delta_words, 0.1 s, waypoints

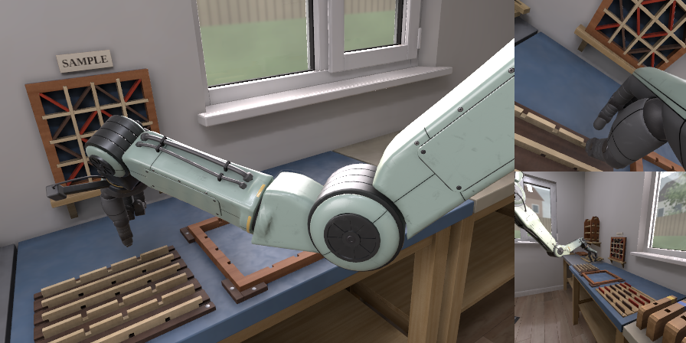R -291 355 631, -6 99 11, -40 -12 91, 6, tips 20 38 149, 21 74 150, 8 53 90, -13 48 79. Base. Camera 449, -3 37 93, 100 9 0

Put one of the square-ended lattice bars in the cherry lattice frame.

R left 22 down 28 away 2 tipaway 0 open 1t500500500i500500500m500500501r500500500 B500500501
